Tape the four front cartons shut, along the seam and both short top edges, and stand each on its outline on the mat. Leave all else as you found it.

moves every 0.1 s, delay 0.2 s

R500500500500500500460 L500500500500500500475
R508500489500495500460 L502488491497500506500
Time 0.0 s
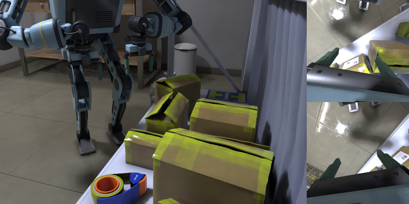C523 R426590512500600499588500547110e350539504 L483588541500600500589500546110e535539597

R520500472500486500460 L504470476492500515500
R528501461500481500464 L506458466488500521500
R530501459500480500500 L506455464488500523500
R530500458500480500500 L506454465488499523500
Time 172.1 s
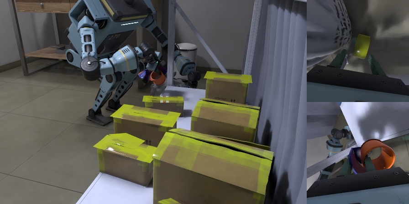C523 R512613624540571558461570441033e421592564 L565693681488599509577515438068e534601732

L500505500
L501505501
L501506500500499500500
L500506499
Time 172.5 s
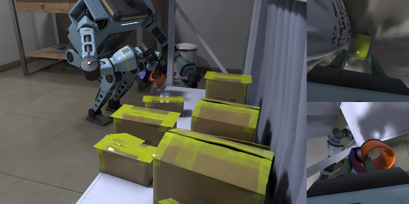C523 R512613624540571558461570441033e421592564 L565695681488599509577515438068e533602730

L500505499
L500505500
L500505500
L500506500
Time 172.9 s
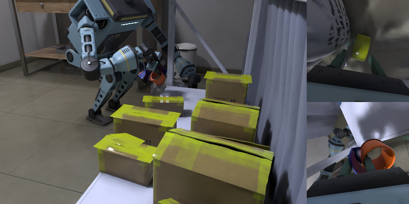C523 R512613624540571558461570441033e421592564 L565698680488599509577515438068e533602728

L500506500
L500505500
L501505499
L501506499
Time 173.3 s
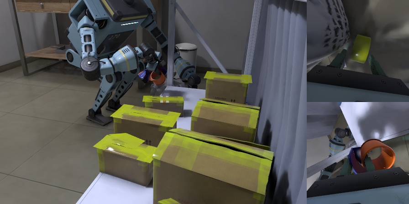C523 R512613624540571558461570441033e421592564 L565700680488599509577515438068e532602725

L500506500
L500505500
L501505499500499499500
L501505499
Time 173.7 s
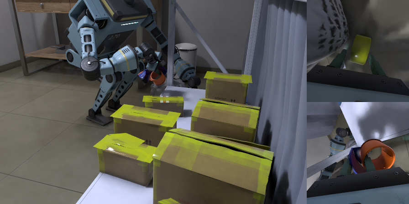C523 R512613624540571558461570441033e421592564 L565703680488599509577515438068e531603722

L500503500
hold
hold
L500500501501500500460
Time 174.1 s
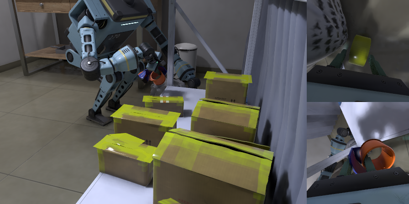C523 R512613624540571558461570441033e421592564 L566705680488599508578514439068e531603720

L500500501500500500460
L500500500500500500460
L500500500500500500460
L500500500500500500490
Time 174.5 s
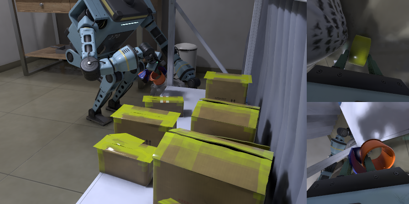C523 R512613624540571558461570441033e421592564 L566705680488599509578514439049e531603720

L500500500500500500490
L500500500500500500490
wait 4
L501487499
L503473497
L504465497
L504462497500500501500
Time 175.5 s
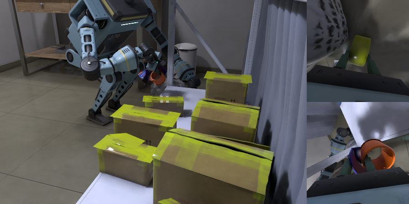C523 R512613624539571558461570441033e421592564 L566702680489599509578515439048e531603722

L504459499e513489523
L504456501e514487523
L505449503
L505441505
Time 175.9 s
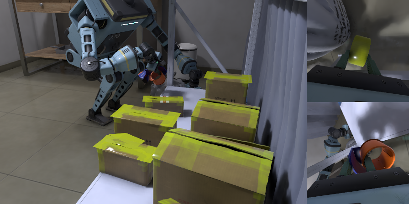C523 R512613624540571558461570441033e421592564 L568686679489599509578515439048e536599733

L505440507
L505444509499500501500
L505446511
L505451511
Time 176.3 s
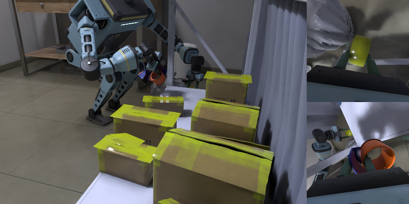C523 R512613624540571558461570441033e421592564 L570661682489599509578514439048e542592744

L503470507
hold
L500500500
hold
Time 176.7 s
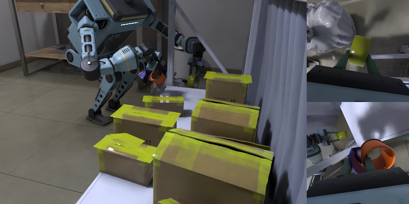C523 R512613624540571558461570441033e421592564 L572642686488599508578514439048e545586751

R499499500 L500499500
R499496500e499497501 L500496500e500497499
R499489500e500491501 L500489500e498493499
R500480501e501485501 L500481500e497489498
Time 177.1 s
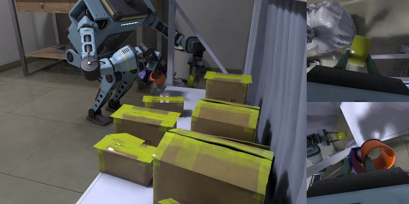C523 R511612624539571558461570441033e421592564 L572641686488599509578515439048e545586751

R500474500e502481501 L500474500e497485498
R500473500e501479501 L500472500e497482498
R500475500e500479502 L500475500e497481498
R500479500e498480503 L500480500e496482497
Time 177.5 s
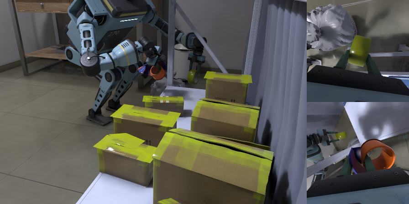C523 R511603624540571558461570441033e421586565 L572632686488599509578515439048e544581751

R500481500e498480504 L500481499e495482497
R500481500e498479504 L500480500e495481497
R500483500500500500500e497480505 L500483500e494481497
R500490500e496484506 L500491500e494485496
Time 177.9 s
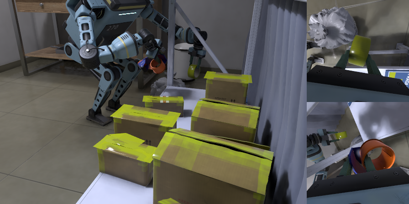C523 R511594624540571558461570441033e421576566 L572623686488599508578515439048e542573750

Le495494497
R500501499 L500501501
L500500500
R500499500
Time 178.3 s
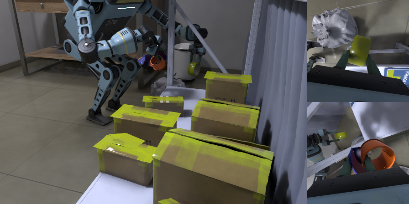C523 R511590624540571558461570441033e419570568 L572620686488599509578515439048e540567748

hold
L500492506
L501477521
L499467532500499500500e506480534
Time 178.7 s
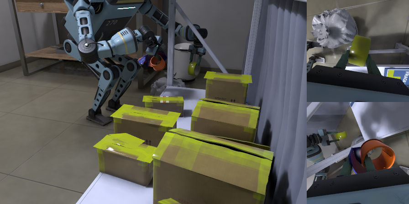C523 R512590624540571558461570441033e419570568 L572619686488599509578515439048e540567748

L491471530e505477536
L480479523500499500500e501477534
L464489516500499499500e495484532
L453498510e490494527
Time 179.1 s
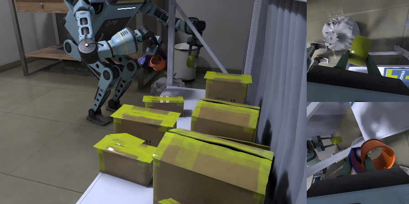C523 R512590624540571558461570441033e419570568 L569607698489599508578514440048e541560761

L447504505499500499500
L444506502499499498500
L438508502499499498500
L437509500498498499500
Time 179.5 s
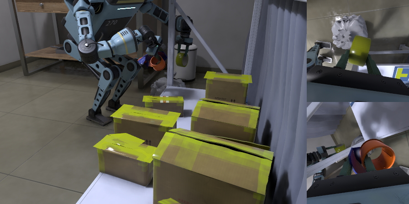C523 R512590624540571558461570441033e419570568 L548607702492599507579511440048e538556773

L441510497498496498500
L450511490498494497500
L463513481497489496500
L475512480497488496500
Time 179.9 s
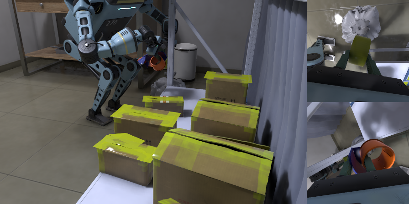C523 R511590624540571558461570441033e419570568 L522611702496600504583506444048e531561777

L488506488498493498500
hold
hold
hold
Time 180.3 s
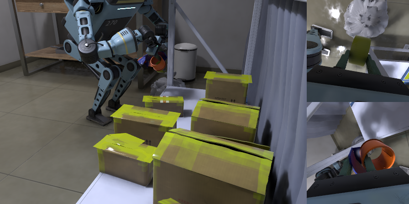C523 R512590624540571558461570441033e419570568 L513615696500600500589500455048e526571771

B500499501
B500496503
B501493505
B502490508
B502487510
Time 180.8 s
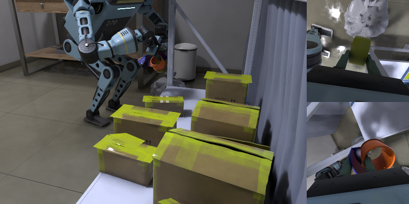C523 R511590624539571558461570440033e420570567 L513615695500600500590500456048e526571771

L500500500 B502483512
B502480515
B502478517
B503476518
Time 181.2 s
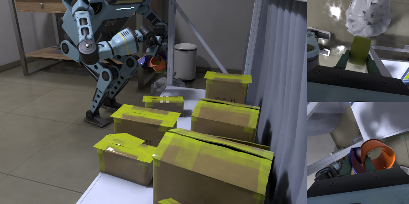C523 R511590621537571560463570439033e421570562 L510615693500600500591500459048e521571769

B504474520
B504472522
B504469524
B504467525
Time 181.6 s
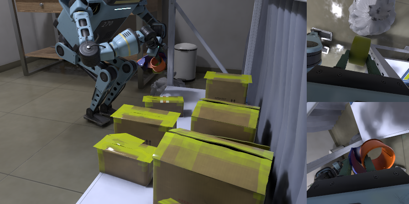C523 R511590617534571562467570437033e424570554 L505615689500600500593500464048e512571765

B505466526
B505465527
B505463528
B505463529
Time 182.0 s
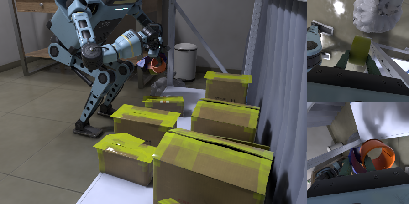C523 R511590612529571564472570435033e429570542 L500615683500600500596500472048e501571760

B505462530
B506462530
B506461529
B505461529
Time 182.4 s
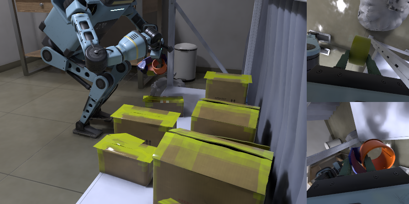C523 R511590606523571567478570432033e436570529 L494615675500600500598500480048e488571752

B505462529
B505463529
B505464528
B505465527
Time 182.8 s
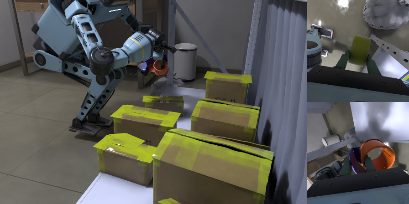C523 R512590599517571568484570431033e444570516 L488615667500600500599500489048e476571743

B505466526
B504468525
B504470523
B504472521
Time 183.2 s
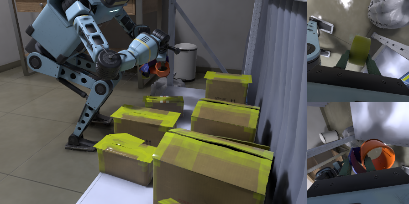C523 R514590594511571570490570430033e453570505 L484615659500600500600500498048e465571734

B504474520
B503476518
B502479516
B502482514
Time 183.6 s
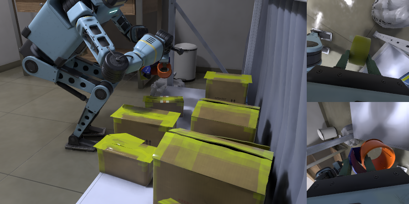C523 R515590589506571570495570429033e461570497 L482615653500600500600500504048e457571726

B502485512
B502488510
B501491507
B501494505
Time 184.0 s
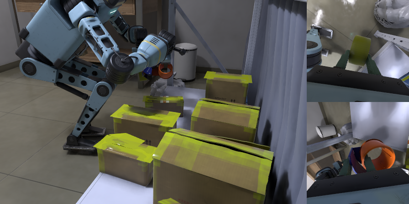C523 R516590587504571570498570429033e466570491 L480615649500600500600500508048e452571720

B500497502
hold
hold
hold
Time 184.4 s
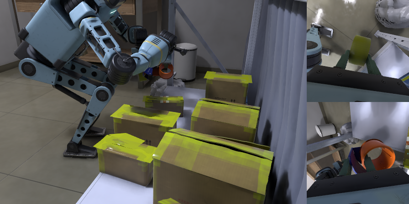C523 R516590586503571570499570429033e468570490 L480615648500600500600500509048e451571718

R501501500500503501500
R506504503499517507500
R512508505497533514500
R514510506497540518500
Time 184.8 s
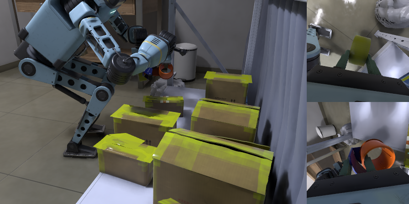C523 R517591586505571570493570429033e468570490 L480615648500600500600500509048e451571718

R514509506497541518500
R513509505496541518500
R512510505496542518500e504516534
R512511504497542517500e504515538
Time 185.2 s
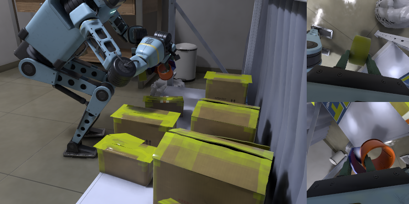C523 R523595589525578557438558447033e467575496 L480615648500600500600500509048e451571718

R511510504497541517500
R510510504497542518500
R510510504497542518500
R509510504497541518500
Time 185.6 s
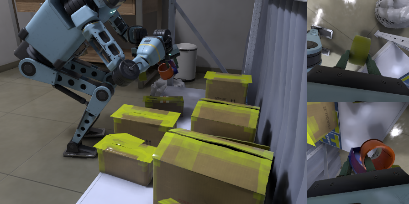C523 R529600590533588534407535497033e470581512 L480615648500600500600500509048e451571718

R508509504497541517500
R508512505496542517500
R508516505497542517500
R505520505498536515500
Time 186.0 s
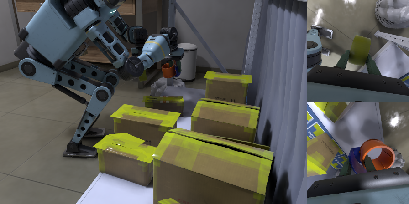C523 R533604592522597511418512555033e474582531 L480615648500600500600500509048e451571718

R504525504498529512500
R503530503498520508500
R502535502499512504500
R501544501500506501500
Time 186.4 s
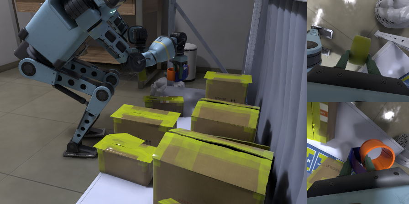C523 R535615594502600500454501589033e476579547 L480615648500600500600500509048e451571718

R500551500
R499547500
R500538500
R500527500
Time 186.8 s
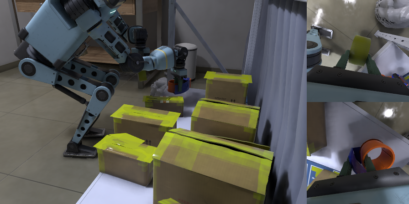C523 R535635594500600499462501592033e474580550 L480615648500600500600500509048e451571718

R500518500
R500508500501500500500
hold
hold
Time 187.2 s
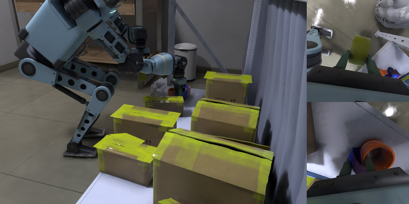C523 R536645594500600500461500592033e473581551 L480615648500600500600500509048e451571718

R500502500500500499521
hold
hold
R500500499
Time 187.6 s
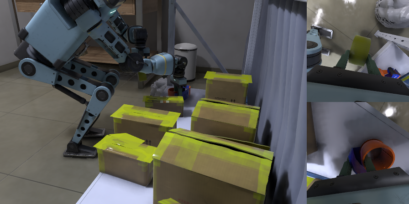C523 R536645594500600500462500592040e473580552 L480615648500600500600500509048e451571718

hold
R500497500
R500485500
R500472500
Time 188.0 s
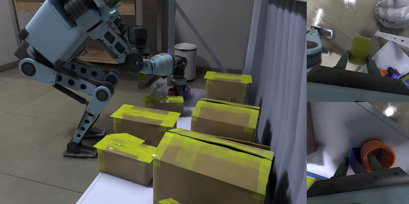C523 R536645594500600500462500592054e473581551 L480615648500600500600500509048e451571718

R500467500
R500467501
R500466500500500501500
R499467498501499500540
